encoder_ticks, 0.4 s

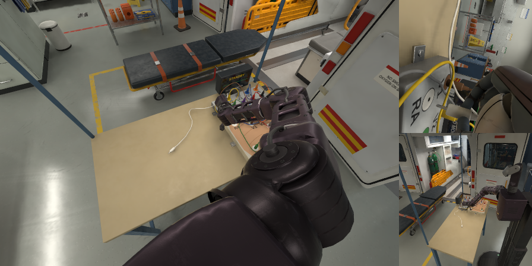R joints 38 64 -85 75 -18 -51 63, 461 -537 929, 9 -83 -55, 100 8 3, 2, tips 13 27 90, 16 46 92, 6 38 52, -9 36 47, -18 35 43. Torso joints 844. Base. Head -40 57. Camera 104 -49 1552, 41 -35 -84, -65 -76 0
2476,2772,1086,2901,1846,1465,2764,2,13,27,90,16,46,92,6,38,52,-9,36,47,-18,35,43,844,0,0,2048,1588,2696

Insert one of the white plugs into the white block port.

2460,2767,1091,2886,1798,1468,2835,0,15,35,87,17,38,88,6,38,52,-9,36,47,-18,35,43,845,0,0,2048,1588,2696
